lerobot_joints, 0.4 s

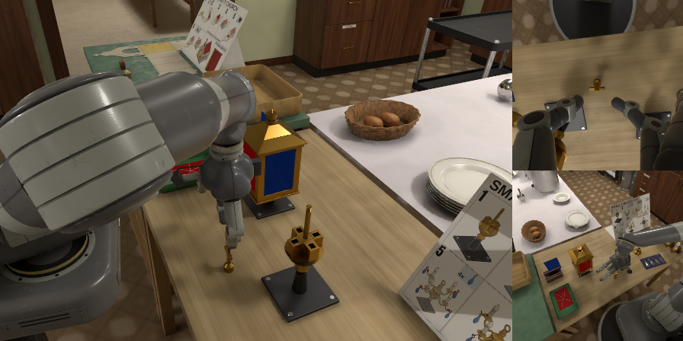R joints 70 54 100 141 -83 81 -46, 374 54 883, 0 0 -100, -1 100 0, 47, tips 0 -36 175, 30 124 157, 0 34 178, -30 125 157. Torso joints 669. Camera 248 -574 1456, 23 79 -56, 96 -26 2
{"j1.pos": 70.1, "j2.pos": 54.5, "j3.pos": 99.6, "j4.pos": 140.9, "j5.pos": -82.6, "j6.pos": 81.1, "j7.pos": -45.9, "grip.pos": 31, "thumb_x.pos": 0.0, "thumb_y.pos": -36.3, "thumb_z.pos": 175.3, "index_x.pos": 30.3, "index_y.pos": 124.4, "index_z.pos": 156.9, "middle_x.pos": 0.0, "middle_y.pos": 34.0, "middle_z.pos": 177.7, "ring_x.pos": -30.3, "ring_y.pos": 124.5, "ring_z.pos": 157.2, "t1.pos": 668.9}

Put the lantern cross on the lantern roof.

{"j1.pos": 69.2, "j2.pos": 54.7, "j3.pos": 97.8, "j4.pos": 141.5, "j5.pos": -83.9, "j6.pos": 79.9, "j7.pos": -47.8, "grip.pos": 31, "thumb_x.pos": 0.0, "thumb_y.pos": -36.6, "thumb_z.pos": 175.2, "index_x.pos": 30.3, "index_y.pos": 124.3, "index_z.pos": 157.0, "middle_x.pos": 0.0, "middle_y.pos": 34.1, "middle_z.pos": 177.7, "ring_x.pos": -30.3, "ring_y.pos": 124.0, "ring_z.pos": 157.6, "t1.pos": 669.0}
